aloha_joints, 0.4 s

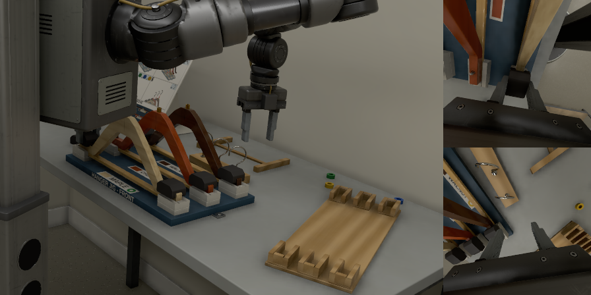R joints 120 54 -126 130 -71 6 -66, 401 -360 963, 0 0 -100, 74 -67 0, 58. L joints 103 -2 -115 137 -63 -9 -70, 299 67 897, 0 0 -100, -91 42 0, 37. Torso joints 734. Base. Camera -892 -789 1359, 88 36 -30, 40 -91 9
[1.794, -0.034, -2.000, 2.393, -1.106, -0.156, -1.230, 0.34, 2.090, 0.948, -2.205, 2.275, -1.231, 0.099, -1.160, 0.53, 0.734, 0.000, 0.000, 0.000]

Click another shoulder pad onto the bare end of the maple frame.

[1.783, -0.035, -2.006, 2.387, -1.107, -0.165, -1.235, 0.00, 2.090, 0.948, -2.205, 2.275, -1.231, 0.099, -1.160, 0.53, 0.734, 0.000, 0.000, 0.000]
